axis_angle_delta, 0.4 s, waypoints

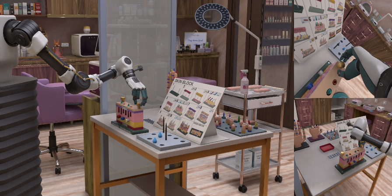R 441 -543 160, 0 1 -100, -38 -93 0, 36, tips 14 21 124, 24 72 126, 6 72 125, -10 41 59, -22 40 54. Base. Camera -1438 -1453 588, 89 41 -19, 42 -91 0

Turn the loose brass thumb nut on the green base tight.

position: -0.1 -0.1 0.0; rotation: 0.00 0.00 1.00 46.8; gripper: 3.5; thumb: 0.1 0.1 0.0; middle: 0.0 0.0 0.0; ring: 0.0 -0.1 0.5; little: 0.0 -0.1 0.4
base: 0.0 0.0 0.0
